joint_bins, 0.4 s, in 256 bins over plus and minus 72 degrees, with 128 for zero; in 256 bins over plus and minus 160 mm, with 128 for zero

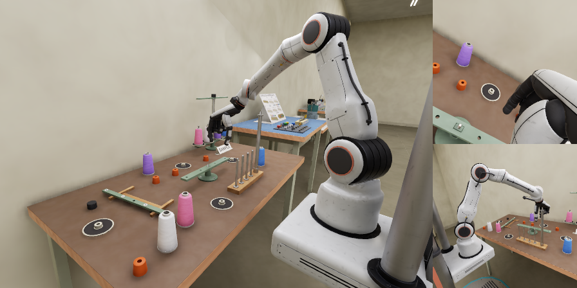R joints 26 20 99 29 42 -68, 675 -181 185, 1 10 -99, 100 8 1, 47, tips 21 17 177, 21 109 178, 9 62 105, -14 57 93, -30 55 84. Torso joints 438. Base. Camera -11 640 458, 62 -73 -27, -76 -65 3

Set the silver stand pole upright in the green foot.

139 130 119 124 142 126 49 128 139 128 128 122 128 128 128 128 128 128 128 128 128 128 128 128 128 128
